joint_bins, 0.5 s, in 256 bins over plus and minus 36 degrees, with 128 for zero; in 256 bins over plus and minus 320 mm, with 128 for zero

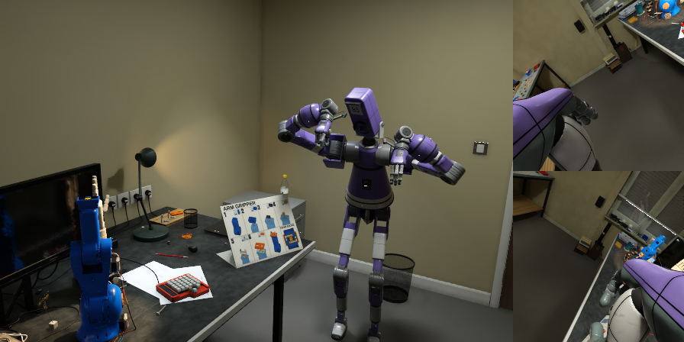R joints 145 53 -68 120 92 -107 74, 408 -169 538, 5 5 -100, 99 -12 4, 13, tips 17 27 106, 17 67 107, 7 43 74, -10 40 66. L joints 104 49 -42 131 72 -114 65, 429 172 423, 0 0 -100, -100 0 0, 96, tips 15 12 123, 21 -106 124, 4 -106 125, -13 -107 122. Torso joints 441. Base. Camera 2426 303 908, -90 -37 -23, -38 92 1

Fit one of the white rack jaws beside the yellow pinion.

128 128 128 128 128 128 128 35 128 128 128 128 128 128 128 128 128 128 128 128 128 128 128 128 128 128 128 255 128 128 128 128 128 128 128 128 128 128 128 128 128 118 123 132
